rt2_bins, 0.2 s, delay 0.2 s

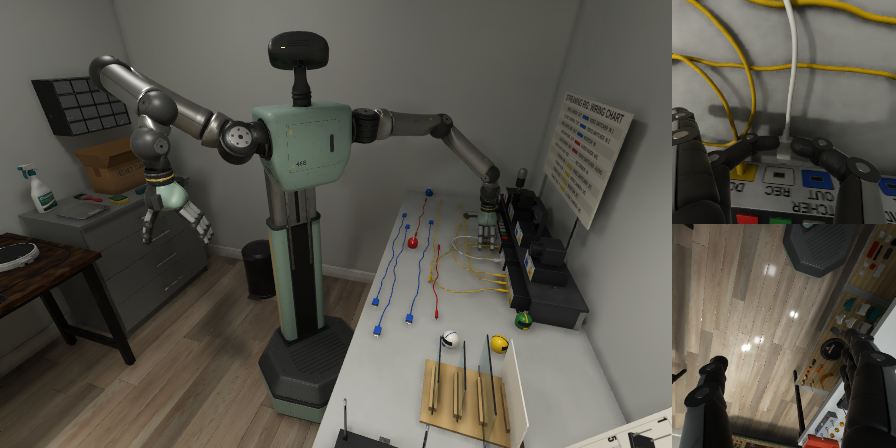R 270 -468 367, 0 0 -100, 42 91 0, 126, tips 0 -75 145, 23 74 147, 0 74 147, -23 74 147. L 341 720 15, 8 1 -100, -65 75 -5, 10, tips 0 16 128, 23 -99 132, 0 -12 131, -23 -104 128. Base. Camera 1082 -473 764, -77 44 -46, 51 86 -2

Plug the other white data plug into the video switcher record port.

0 128 128 128 128 128 128 0 128 128 128 128 128 128 128 128 128 128 128 128 131 129 129 129 125 126 255 128 128 128 128 128 128 128 128 128 128 128 128 128 128 128
